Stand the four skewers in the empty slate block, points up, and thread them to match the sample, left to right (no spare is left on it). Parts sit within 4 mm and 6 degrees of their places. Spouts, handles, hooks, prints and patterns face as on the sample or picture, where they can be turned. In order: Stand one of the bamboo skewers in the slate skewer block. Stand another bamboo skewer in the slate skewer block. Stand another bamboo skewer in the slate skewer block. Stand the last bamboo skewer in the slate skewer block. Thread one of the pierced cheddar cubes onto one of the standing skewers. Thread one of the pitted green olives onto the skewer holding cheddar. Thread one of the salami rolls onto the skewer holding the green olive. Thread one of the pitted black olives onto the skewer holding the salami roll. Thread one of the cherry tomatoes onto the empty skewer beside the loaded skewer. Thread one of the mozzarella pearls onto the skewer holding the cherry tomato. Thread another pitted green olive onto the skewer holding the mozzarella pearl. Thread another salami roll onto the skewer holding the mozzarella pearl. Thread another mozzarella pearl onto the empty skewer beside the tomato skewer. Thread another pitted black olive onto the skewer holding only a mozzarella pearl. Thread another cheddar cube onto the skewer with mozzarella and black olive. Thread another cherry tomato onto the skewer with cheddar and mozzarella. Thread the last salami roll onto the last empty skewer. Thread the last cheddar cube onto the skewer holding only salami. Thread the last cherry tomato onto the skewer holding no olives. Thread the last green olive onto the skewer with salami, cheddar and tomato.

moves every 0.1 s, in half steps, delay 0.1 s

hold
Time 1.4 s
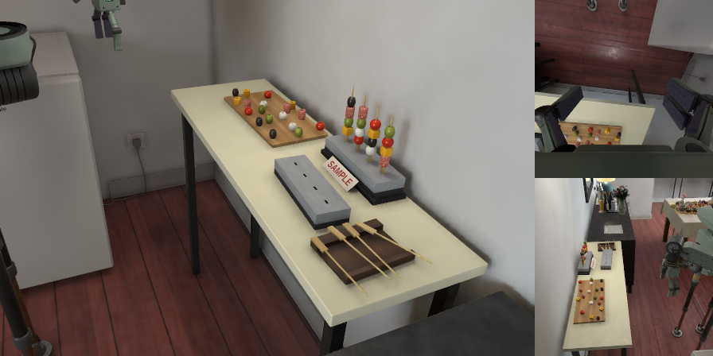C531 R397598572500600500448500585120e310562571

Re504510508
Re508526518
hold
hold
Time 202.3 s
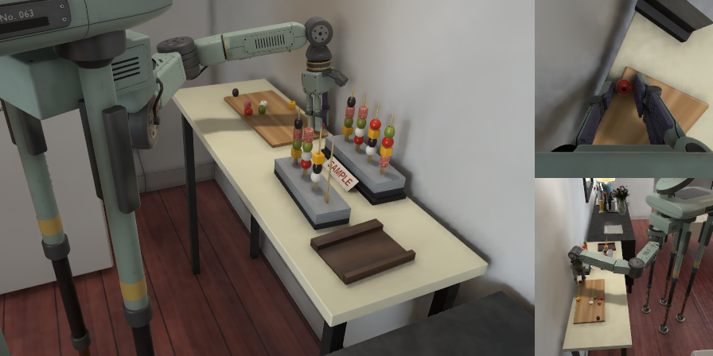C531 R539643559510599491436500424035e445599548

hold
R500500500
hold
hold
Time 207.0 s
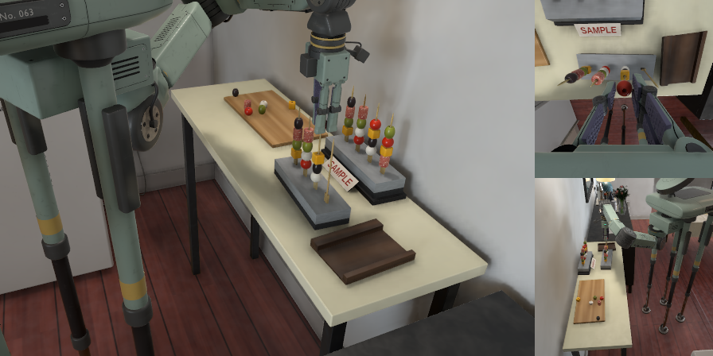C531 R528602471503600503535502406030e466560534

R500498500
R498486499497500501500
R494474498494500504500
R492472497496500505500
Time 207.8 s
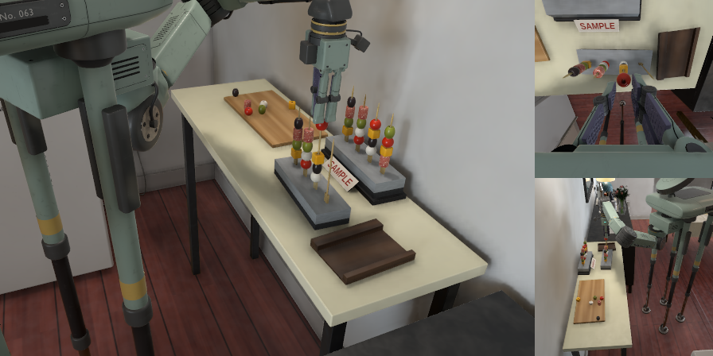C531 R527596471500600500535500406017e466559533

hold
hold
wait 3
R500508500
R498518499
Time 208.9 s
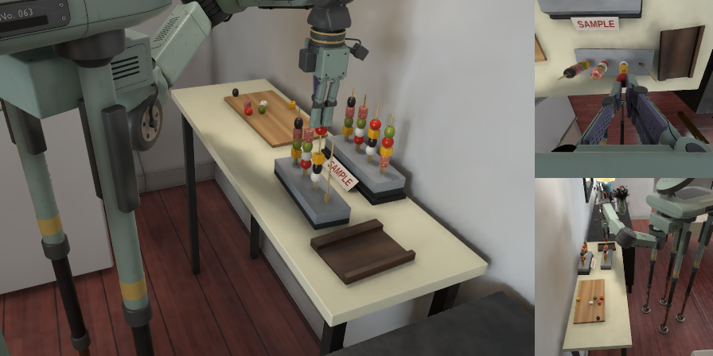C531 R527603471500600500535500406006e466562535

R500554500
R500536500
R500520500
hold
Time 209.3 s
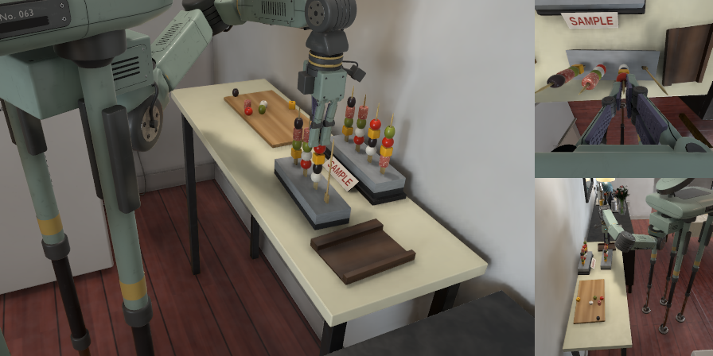C531 R527612471500600500535500406006e466566536

hold
hold
R500500500500500500509
R502494501
R513486505
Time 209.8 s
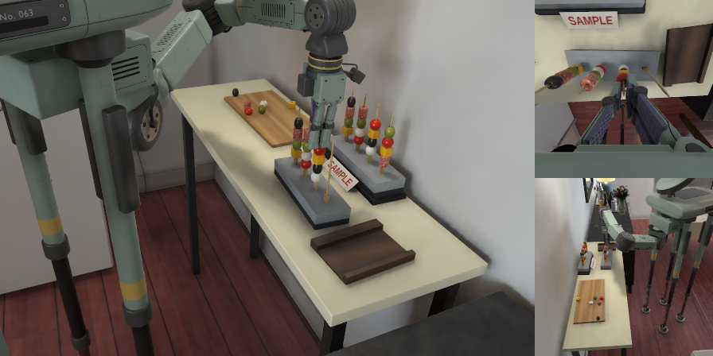C531 R527612471500600500535500406009e466566536

R526480511
R547484528500498500500
R557492548500494500516
R531504573500484500500
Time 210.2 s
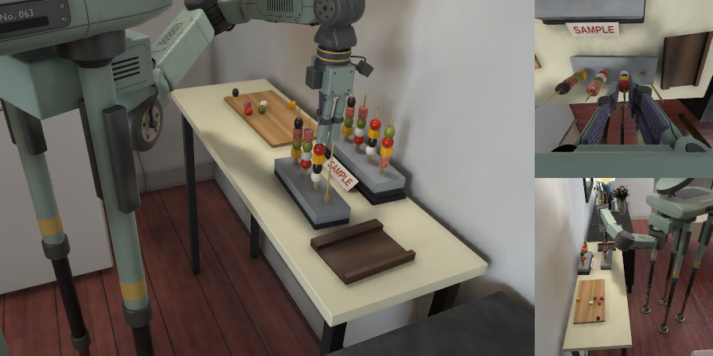C531 R534609475500600500536500407016e469565535

R494512592500476500500
R473516599501474498500
R468518599501474498500e424524532
R466520600500472500500
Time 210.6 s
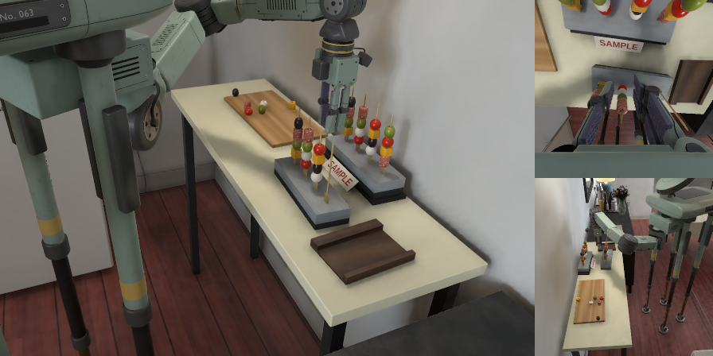C531 R533611494500600500551500414031e455569541

R464518600502472501500
R461518596502472501500
R460518594500474500500
R456518597500472500500
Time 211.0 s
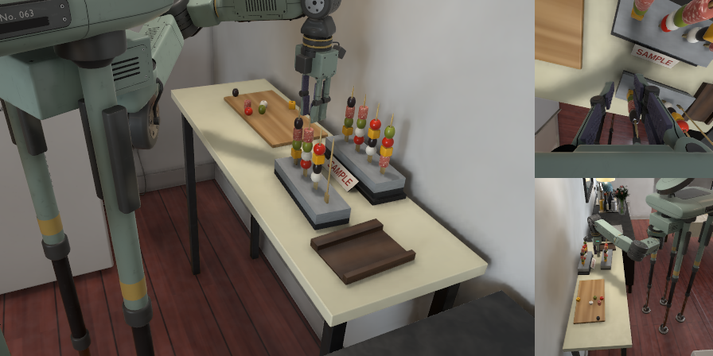C531 R525615515500600499567499426031e439573545

R456516592502474501500
R456514591502474501500
R456516592502474501500e446518502
R454516592500474500500
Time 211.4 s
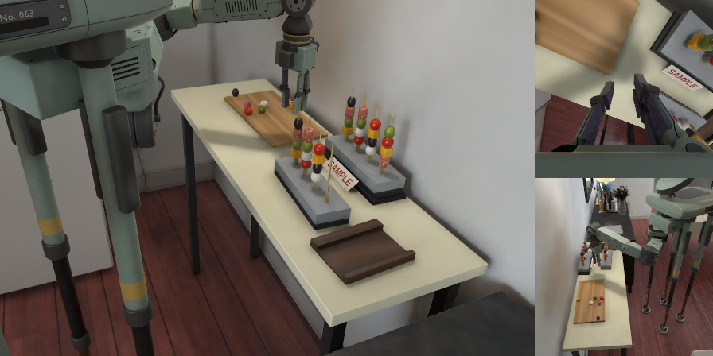C531 R515619535500600500581499441031e425576545

R453516594500472500500
R453516596502472501500
R453516594502472501500
R454516592502474501500
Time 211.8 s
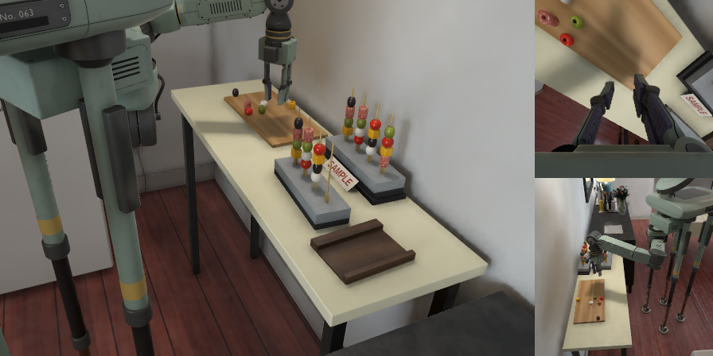C531 R505622556500600500591500459031e416579545

R456516592502474501500
R455516594500472500500
R455518594500472500500
R456526586502476501500
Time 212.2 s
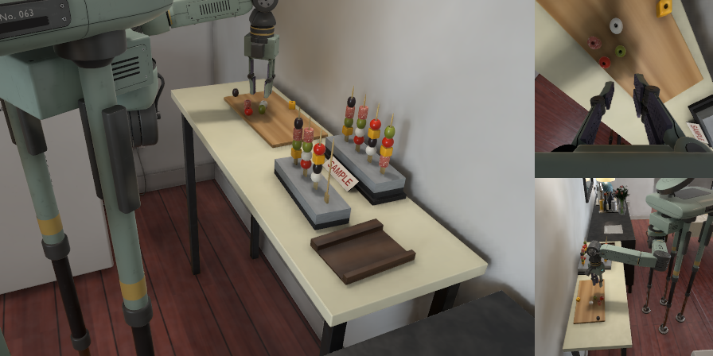C531 R495626576500600499598499478031e411581544

R463532574502480501500
R477530547502486501500
R490524522
R497516508502498501500
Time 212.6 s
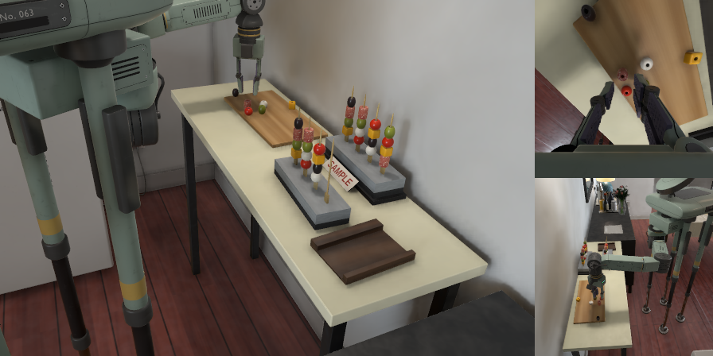C531 R488632589500600499600500491031e410584544

hold
R500504500
hold
hold
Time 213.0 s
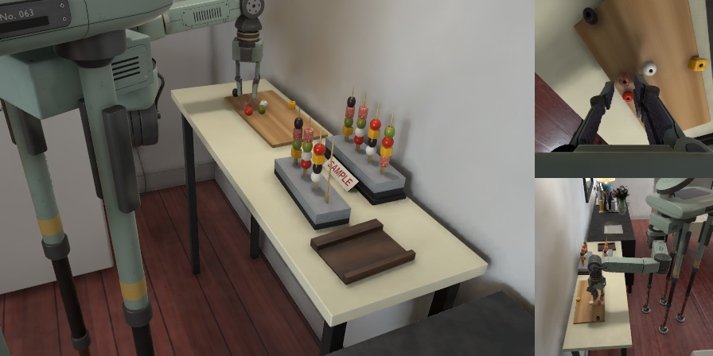C531 R487634590500600500600500492031e410584544

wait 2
R502508501
R502518501e497516501
R502528501
R500532500
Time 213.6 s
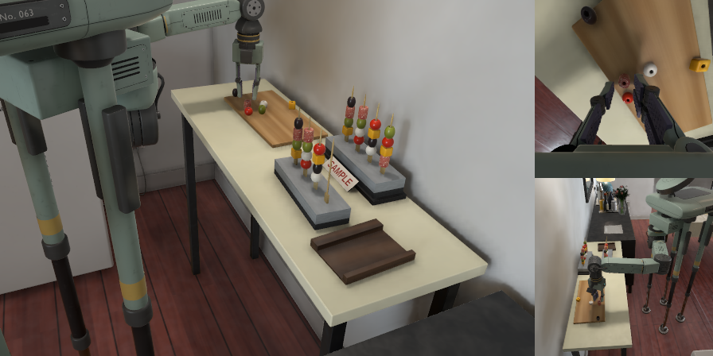C531 R488636590500600500600500491031e410587545

R500528500
R500518500
R500508500
hold
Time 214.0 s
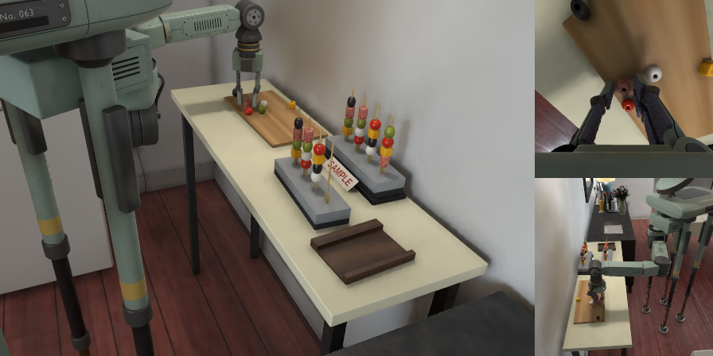C531 R488641590500600500600500491031e410589545

hold
R500500500500500500488
hold
hold
hold
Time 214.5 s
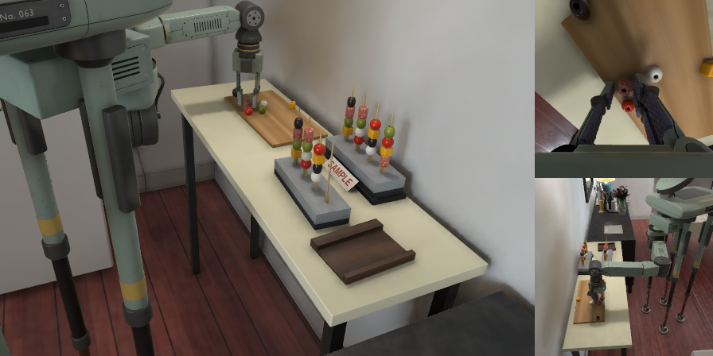C531 R488641590500600500600500492025e410589545

hold
hold
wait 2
R501486498
R501468498
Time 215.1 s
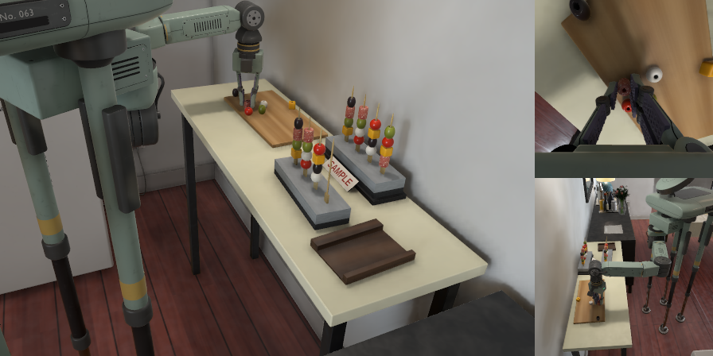C531 R488641590500600500600500492019e410588545

R503440492500502500500
R505416487500506500500
R508400479500508500500
R510396472500510500500e510440489
